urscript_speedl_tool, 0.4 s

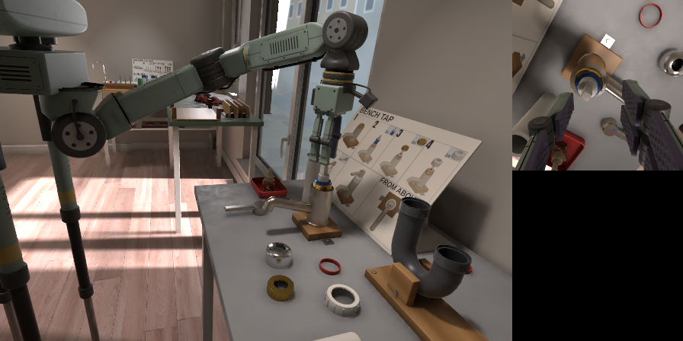R 171 198 641, 0 100 0, -65 0 -76, 47. Base. Camera 402, 2 37 93, 100 -7 0

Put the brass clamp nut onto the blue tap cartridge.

speedl(in_tool([0.052, 0.208, 0.095, 0.00, -0.01, -0.98]), a=5)
rq_move(122)
set_base([0.000, 0.000, 0.000])
